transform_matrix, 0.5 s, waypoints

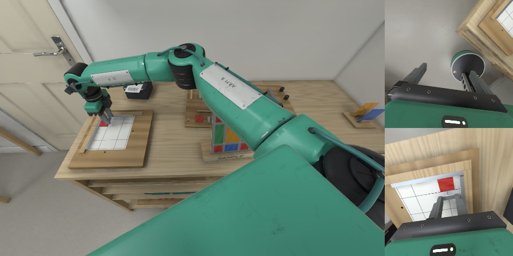R 685 89 55, 0 0 -100, 90 -45 0, 31. L 384 402 274, 0 0 -100, 0 -100 0, 110. Base. Head -28 52. Camera 121 -33 547, 54 -29 -79, -47 -88 0
right matrix: 0.446 0.895 0.003 0.685 0.895 -0.446 0.002 0.089 0.003 0.002 -1.000 0.055; gripper: 0.031
left matrix: 1.000 0.000 -0.002 0.384 0.000 -1.000 -0.002 0.402 -0.002 0.002 -1.000 0.274; gripper: 0.110
base: 0.000 0.000 0.000
head: -0.489 0.904

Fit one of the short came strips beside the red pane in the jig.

right matrix: 0.446 0.895 0.003 0.685 0.895 -0.446 0.002 0.090 0.003 0.002 -1.000 0.042; gripper: 0.021
left matrix: 1.000 0.000 -0.001 0.384 0.000 -1.000 -0.001 0.402 -0.001 0.001 -1.000 0.274
